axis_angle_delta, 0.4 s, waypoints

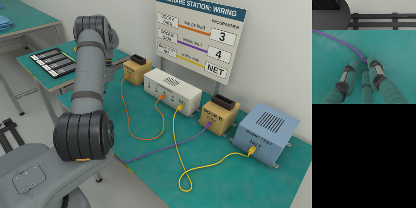R 415 352 27, -38 -2 -93, -63 74 24, 23. Base. Camera 113 -318 611, 55 54 -64, 70 -71 0

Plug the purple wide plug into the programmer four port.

position: -1.0 0.4 -0.4; rotation: -0.26 -0.95 -0.18 1.0
